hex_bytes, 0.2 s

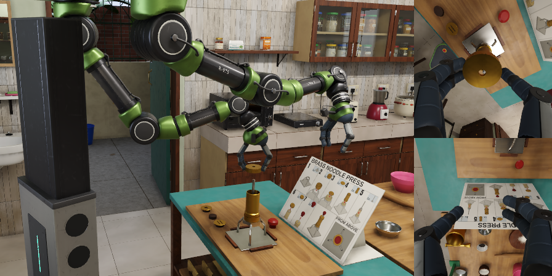R 455 365 1339, -11 99 -5, -46 -1 89, 61, tips 0 -40 145, 12 39 146, -12 38 146. L 185 470 1403, 1 100 1, 95 0 -31, 53, tips 0 35 145, 12 -35 147, -12 -35 147. Base. Camera 774, 1 25 97, 100 -2 0

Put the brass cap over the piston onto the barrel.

8037FD7FF8008008008258008008008008008008008008007818268267F97E284BB36800800800800800800800800800800800800
